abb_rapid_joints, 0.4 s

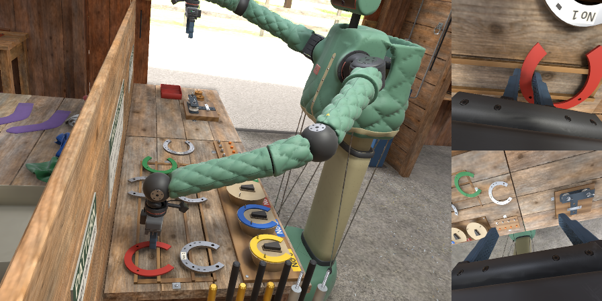R joints 111 51 -95 103 -75 98 -127, 755 -269 1370, 0 0 -100, 0 -100 0, 110. L joints 70 49 -89 53 -92 70 -5, 913 631 863, 0 -1 -100, 16 99 -1, 23. Torso joints 825. Base. Camera 977 1530 1664, -24 -86 -44, -97 19 15
T_ROB_R: MoveAbsJ [111.0,51.2,-94.7,103.5,-74.8,98.1,-127.2], vmax, fine, tool0;
T_ROB_R: g_MoveTo 110.0;
T_ROB_L: MoveAbsJ [70.2,49.2,-89.4,53.1,-91.5,70.2,-5.0], vmax, fine, tool0;
T_ROB_L: g_MoveTo 23.4;
Set_torso [825.4];
Set_base [0.0,0.0,0.0];

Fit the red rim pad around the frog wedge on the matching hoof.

T_ROB_R: MoveAbsJ [111.1,51.3,-94.7,103.7,-74.8,98.1,-127.1], vmax, fine, tool0;
T_ROB_L: MoveAbsJ [72.3,56.7,-90.1,70.6,-94.7,72.2,5.7], vmax, fine, tool0;
T_ROB_L: g_MoveTo 17.4;
Set_base [-0.1,0.0,0.0];
